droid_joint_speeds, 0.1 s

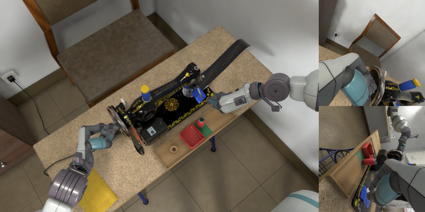R joints 63 97 -53 128 120 -15 -103, 589 -366 831, 70 0 -71, 2 100 3, 0, tips 21 46 153, 25 70 155, 9 55 92. L joints 82 55 -52 126 58 -44 106, 676 30 946, -1 -92 -38, -95 -11 30, 0, tips 30 -54 100, 28 -49 149, 8 -54 93. Torso joints 331. Base. Camera 324 61 1800, 35 -21 -91, -59 -81 -3

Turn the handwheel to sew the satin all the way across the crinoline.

[0.00, 0.00, 0.01, 0.01, -0.02, 0.00, 0.03, 1.00, 0.000, 0.000, 0.000, 0.000, 0.000, 0.000, 0.000, 0.000, 0.000, 0.05, -0.22, -0.12, -0.57, 0.20, 0.19, -0.46, 1.00, 0.000, 0.000, 0.000, 0.000, 0.000, 0.000, 0.000, 0.000, 0.000, -0.003, 0.000, 0.000, 0.00]
